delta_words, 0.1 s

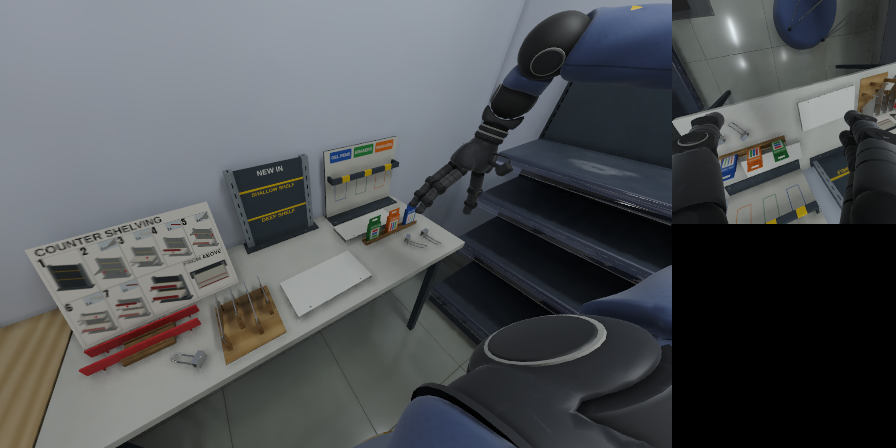R 292 332 507, -27 96 -5, -92 -27 -27, 152, tips 0 -92 177, 15 90 178, -15 90 178. Base. Camera 657, 0 61 79, 100 0 0

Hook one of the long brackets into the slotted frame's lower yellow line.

R left 7 down 18 near 2 tipnear 1 cw 1 tipleft 2 B500500500
